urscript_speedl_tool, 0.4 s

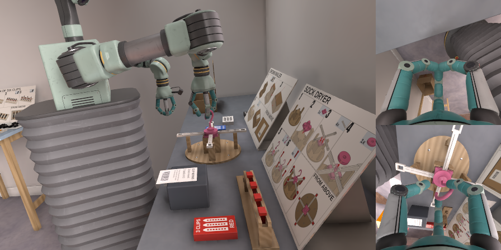R 38 266 946, 0 100 1, 93 1 -37, 40, tips 0 -28 146, 24 13 146, -25 14 147. L -142 323 1195, 0 100 0, 13 0 -99, 0, tips 0 8 133, 7 -4 133, -7 -3 133. Base. Camera 431, -4 31 95, 99 12 0

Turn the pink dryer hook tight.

speedl(in_tool([0.025, 0.010, 0.001, -0.01, 0.00, 2.06]), a=5) # right
rq_move(185) # right
set_thumb([0.000, 0.000, 0.000]) # right
set_index([0.003, 0.000, 0.002]) # right
set_middle([0.000, 0.000, 0.000]) # right
speedl(in_tool([0.000, 0.000, 0.000, 0.00, 0.00, 0.00]), a=5) # left
rq_move(254) # left
set_thumb([0.000, 0.000, 0.000]) # left
set_index([0.000, 0.000, 0.000]) # left
set_middle([0.000, 0.000, 0.000]) # left
set_base([0.000, 0.000, 0.000])
